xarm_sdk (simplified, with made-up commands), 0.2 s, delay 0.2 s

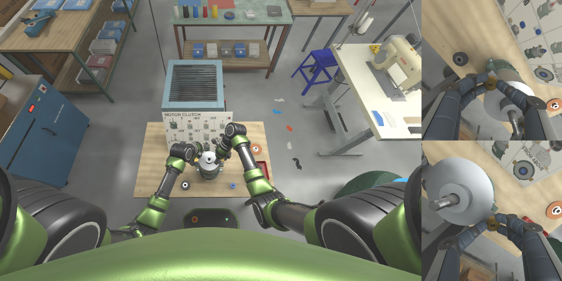R 428 -61 942, 0 0 -100, 70 -71 0, 13, tips 0 -16 145, 12 14 146, -12 15 146. L 430 80 942, 0 0 -100, 78 -63 0, 13, tips 0 16 144, 12 -14 146, -12 -15 146. Base. Head 0 63. Camera 97 1 1824, 45 0 -89, 0 -100 0
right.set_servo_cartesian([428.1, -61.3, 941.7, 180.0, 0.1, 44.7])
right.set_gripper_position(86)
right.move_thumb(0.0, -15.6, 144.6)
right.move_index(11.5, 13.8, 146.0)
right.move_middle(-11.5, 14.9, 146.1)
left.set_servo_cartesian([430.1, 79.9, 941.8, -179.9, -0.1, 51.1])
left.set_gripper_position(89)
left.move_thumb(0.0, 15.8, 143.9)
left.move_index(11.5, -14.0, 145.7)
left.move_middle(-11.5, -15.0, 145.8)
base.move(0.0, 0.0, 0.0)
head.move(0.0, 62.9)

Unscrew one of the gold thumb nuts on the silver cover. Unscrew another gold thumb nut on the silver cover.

right.set_servo_cartesian([428.1, -61.9, 943.2, 180.0, 0.2, 28.3])
right.set_gripper_position(95)
right.move_thumb(0.0, -17.3, 144.6)
right.move_index(11.5, 15.4, 146.1)
right.move_middle(-11.5, 16.5, 146.2)
left.set_servo_cartesian([429.2, 79.3, 943.2, -179.9, -0.1, 34.9])
left.set_gripper_position(98)
left.move_thumb(0.0, 17.4, 143.9)
left.move_index(11.5, -15.7, 145.7)
left.move_middle(-11.5, -16.6, 145.8)
base.move(-0.1, -0.1, 0.0)
